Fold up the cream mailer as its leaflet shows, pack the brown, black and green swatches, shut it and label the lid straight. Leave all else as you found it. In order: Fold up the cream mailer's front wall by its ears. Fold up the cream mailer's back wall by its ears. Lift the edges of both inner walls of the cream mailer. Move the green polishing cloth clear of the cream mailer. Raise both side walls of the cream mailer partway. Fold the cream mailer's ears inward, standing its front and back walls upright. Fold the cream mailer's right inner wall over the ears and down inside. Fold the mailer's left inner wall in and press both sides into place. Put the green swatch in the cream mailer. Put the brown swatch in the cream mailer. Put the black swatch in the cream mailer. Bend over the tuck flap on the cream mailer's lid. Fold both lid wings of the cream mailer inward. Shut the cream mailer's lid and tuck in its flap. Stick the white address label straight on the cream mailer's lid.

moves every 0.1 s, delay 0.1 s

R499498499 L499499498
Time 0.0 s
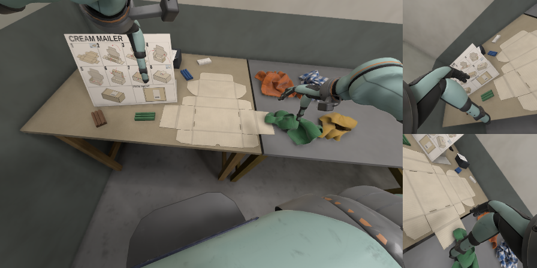C559 R585586332500600500468500595081t513490603i518589604m503590605e638544251 L472548324500600500532500405081t513510603i518411604m503410605e411516273 E482550

E510498
E536492
E567485
E589480
L499498499 E591479
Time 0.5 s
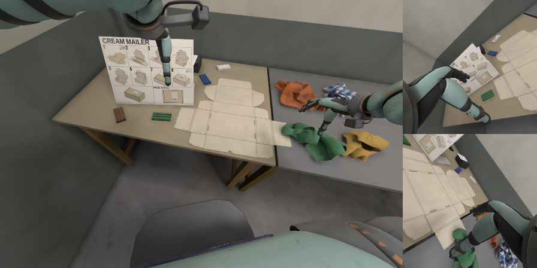C557 R602587315500600499485501599081t513490603i518589604m503590605e640545227 L489549328500600500515500401081t513510603i518411604m503410605e420517288 E493548

E572483
hold
hold
hold
hold
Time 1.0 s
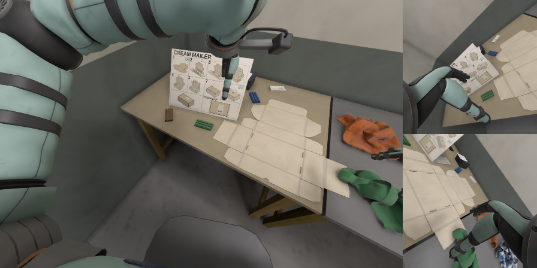C553 R623588282500600499515501599081t513490603i518589604m503590605e633546187 L518550327500600500485500401081t513510603i518411604m503410605e441519310 E510544

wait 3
R500499498
R504501498501502499500e500509497
R512507498503505498500e499521496
R517515498504508498500e497535495
R517524502506510499500e494549499
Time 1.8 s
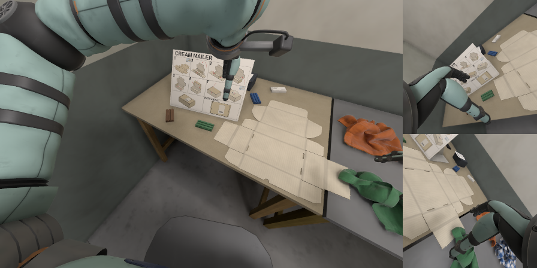C553 R626591282501600502519498598081t513490603i518589604m503590605e633552185 L519551328500600500484500401081t513510603i518411604m503410605e441519310 E510544

R511532510506510500500e491564507
R498534521506507501500e488568519
R483535531506504501500e484569531
R471529538506502501500e481562538
R465519539506500501500e481549540
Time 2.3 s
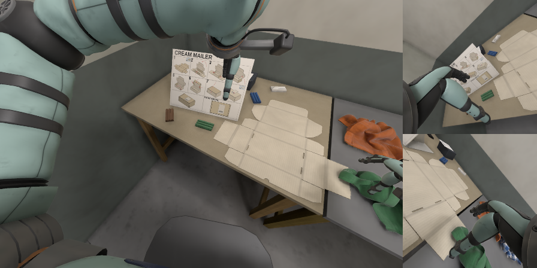C553 R628608291501599512533488594081t513490603i518589604m503590605e627585192 L519550327500600500484500401081t513510603i518411604m503410605e441519310 E510544

R467510532505498501500e484535534
R477504520504498501500e489520522
R489500508e495508510
hold
R499498499
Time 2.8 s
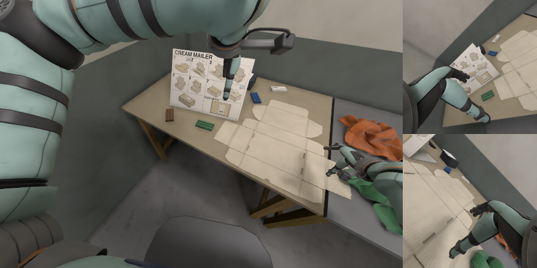C553 R615615305499598519532482593081t513490603i518589604m503590605e620601206 L519550327500600500484500401081t513510603i518411604m503410605e441518310 E510544

hold
hold
hold
hold
R498497498
hold
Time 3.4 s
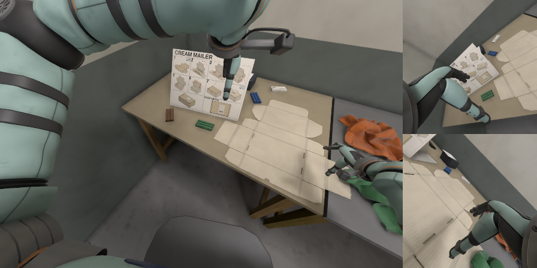C553 R615615305499598520532482593081t513490603i518589604m503590605e620601206 L519550327500600500484500401081t513510603i518411604m503410605e441518310 E510544

R499497499
hold
hold
R498499500
R495502506500501500500
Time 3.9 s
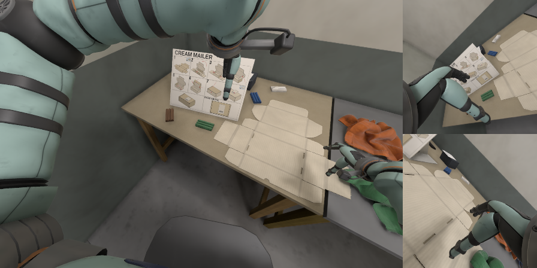C553 R614614305499598520532482593081t513490603i518589604m503590605e620601206 L519550327500600500484500401081t513510603i518411604m503410605e441518310 E510544

R487509519500502502500e487517524
R473516537501503504500e475528542
R453517553501502504500e464530559
R432510562501499502500e455525571
R417498563502496499500e450515574
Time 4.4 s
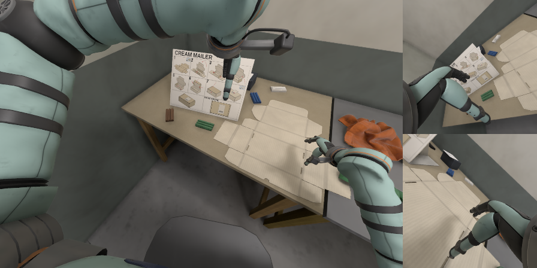C553 R602621321494598520536483592081t513490603i518589604m503590605e609611224 L519550327500600500484500401081t513510603i518411604m503410605e441519310 E510544

R414486554503495497500
R427481538504495496500
R453484520503496497500
R480491506
R495496500501499500500
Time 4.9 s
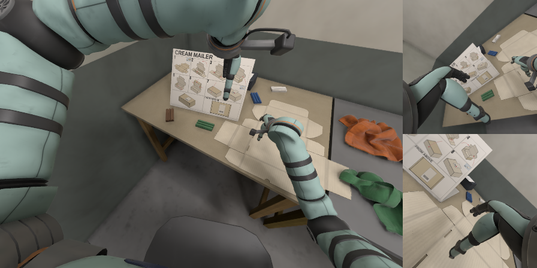C553 R564617345497597523529478593081t513490603i518589604m503590605e587614253 L519550327500600500484500401081t513510603i518411604m503410605e442518309 E510544

hold
R500499500
hold
L500500500
L501504501501502499500
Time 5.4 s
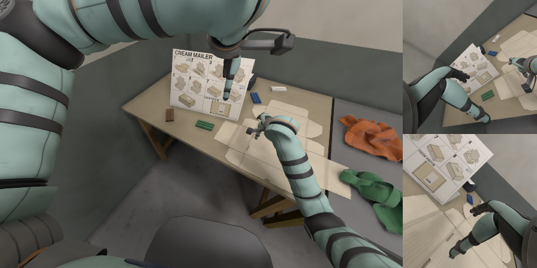C553 R562616346497597524528478593081t513490603i518589604m503590605e586614254 L519550327500600500484500401081t513510603i518411604m503410605e441518310 E510544

L502509504501504498500e498521507
L502515508501504497500e497533510
L502521511502505496500e498542510
L501524513503505495500e496549508
L498528515503504494500e493559506
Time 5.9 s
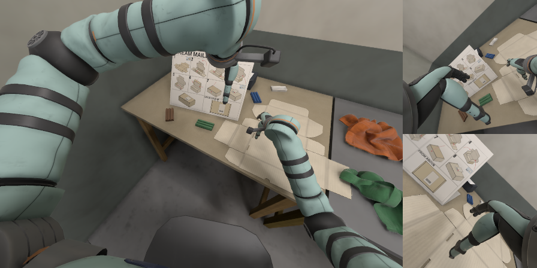C553 R562616346497597524528478593081t513490603i518589604m503590605e585614254 L520557331504600502478503403081t513510603i518411604m503410605e440531313 E510544

R500499498 L494531518504502493500e491567501
L487533521505500492500e488572494
L478535523506496493500e486574485
L469539523506492494500e485575476
L459540522505488496500e484571468
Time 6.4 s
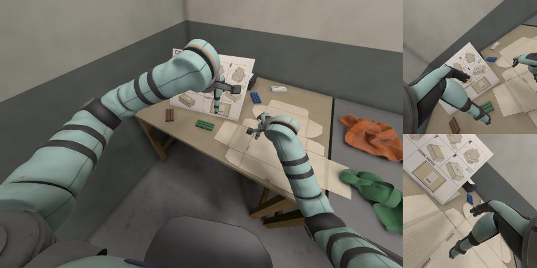C553 R563616345497597524528478593081t513490603i518589604m503590605e586614254 L515575342517598509477513403081t513510603i518411604m503410605e434567311 E510544

L448543519505484499500e483566461
L441545515504482502500e484560456
L436544509503481504500e485551453
L434541502502481507500e486542453
L438537496500483508500e489532456
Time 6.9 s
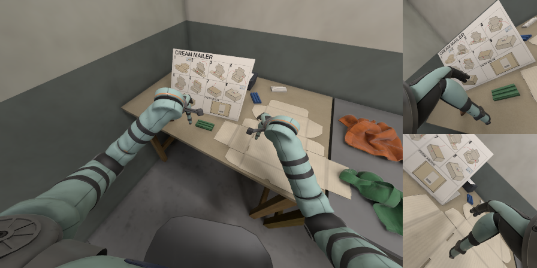C553 R563616346497597524528478593081t513490603i518589604m503590605e586614254 L485600352514597521506521402081t513510603i518411604m503410605e425602289 E510544

L445531492499485508500e492524462
L455524490499488508500e494517470
L469515491499492507500e497511479
L484507495500495504500e499505490
L495502498
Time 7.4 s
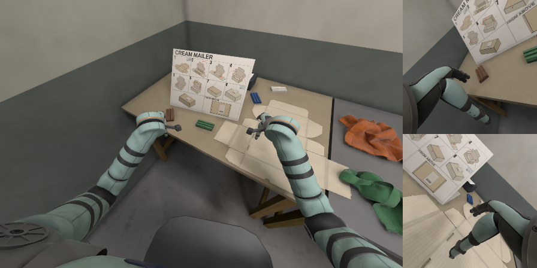C553 R563616346497597524528478593081t513490603i518589604m503590605e586614254 L457616348495598521528521406081t513510603i518411604m503410605e421614270 E510544

hold
hold
hold
hold
L501497498
L501496498
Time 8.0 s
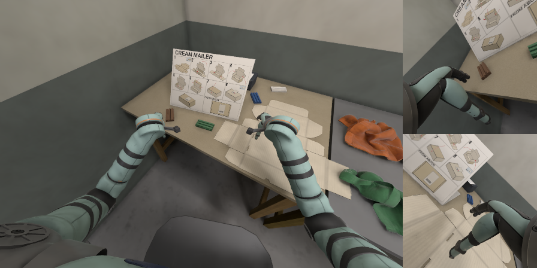C553 R563616346497597524528478593081t513490603i518589604m503590605e586614254 L456617348493598521529522407081t513510603i518411604m503410605e421615269 E510544

hold
hold
hold
B500500497
B498498487
B496496473
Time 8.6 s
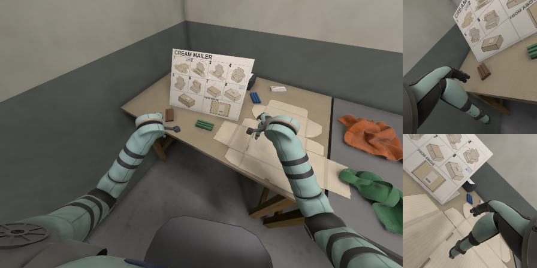C553 R563616346497597524528478593081t513490603i518589604m503590605e586614254 L456616348494598521529522407081t513510603i518411604m503410605e421615268 E510544

B495495459
B494494447
B492492439
B491491433
B491491430
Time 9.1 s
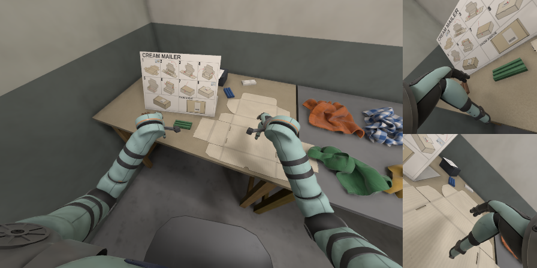C553 R563616345497597524528478593081t513490603i518589604m503590605e584614256 L456616347494598521529522407081t513510603i518411604m503410605e419615267 E510544

B491492431
B491492436
B492493443
B494495454
B496496468
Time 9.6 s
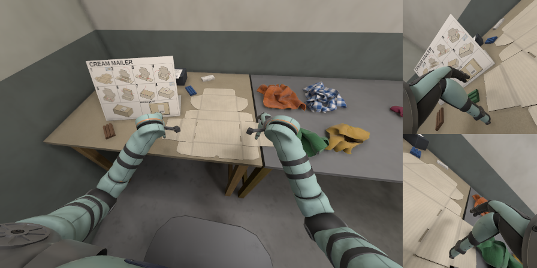C553 R562616346497597524528478593081t513490603i518589604m503590605e584614256 L456616348493598521529522407081t513510603i518411604m503410605e419615268 E510544

B498497482
hold
hold
hold
hold
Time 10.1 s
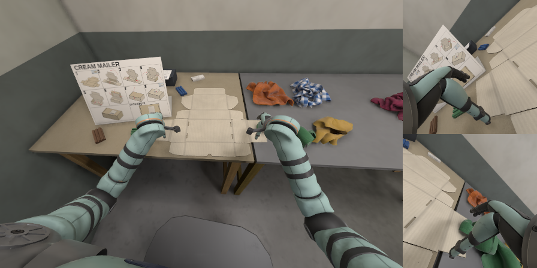C553 R563616346497597524528478593081t513490603i518589604m503590605e586614254 L456616348493598521529522407081t513510603i518411604m503410605e421615269 E510544

hold
hold
hold
R498515499500496495500 L500515498
R496530498500493491500 L499531498
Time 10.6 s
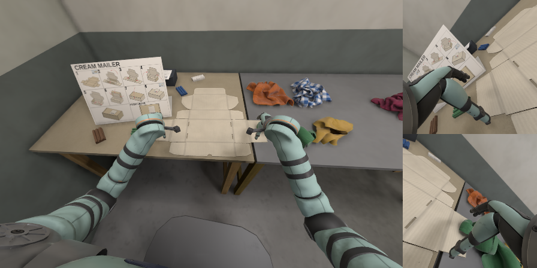C553 R562617346498597524527477594081t513490603i518589604m503590605e586614254 L456617348493598521529522407081t513510603i518411604m503410605e421615269 E510544

R497530498500495494500 L499532498
R499526499 L500526498e491499494
R500518499 L500518499
R500511499 L500511499
R500507499 L500506499
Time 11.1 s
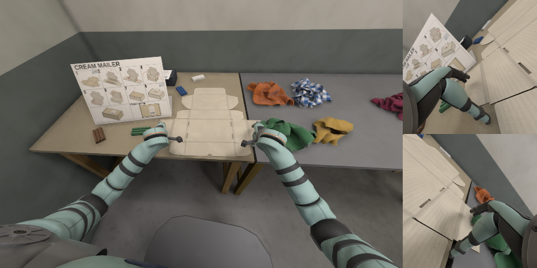C553 R562632345504597524519476595081t513490603i518589604m503590605e589615249 L456632347493598521529522407081t513510603i518411604m503410605e416615264 E510544

R500504499 L500504499
hold
R500500499 L500500499
hold
hold
R500499500 L503499499
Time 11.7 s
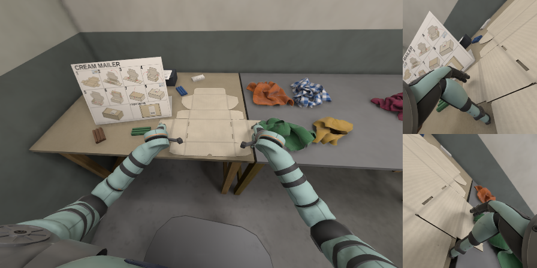C553 R562634346504597524519476595081t513490603i518589604m503590605e589616249 L456634348494598521529522407081t513510603i518411604m503410605e416615263 E510544

R499498500 L505498499
R497499500 L506499500
R495499500 L506499499t501501500
R494499499 L506499499t502501500
R494498499t502500500 L506498499
